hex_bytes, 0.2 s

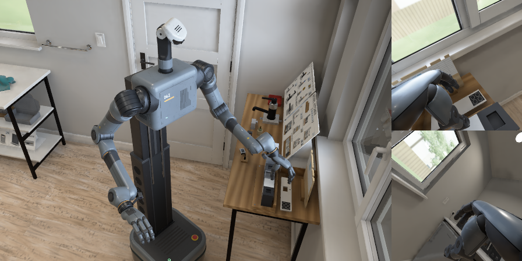R -178 1166 823, 42 70 -58, 41 -71 -57, 63, tips 17 7 124, 27 86 125, 6 86 125, -16 86 121. L 456 1242 1232, -3 97 -23, -97 2 23, 67, tips 17 -5 124, 27 -89 125, 6 -89 124, -16 -89 121. Base. Camera 2240, 1 61 80, 100 -2 0

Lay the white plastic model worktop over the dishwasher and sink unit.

80080080080080080058180080080080080080080080080080080080068E6D49317F76887ED4BF800800800800800800800800800800800800800800800
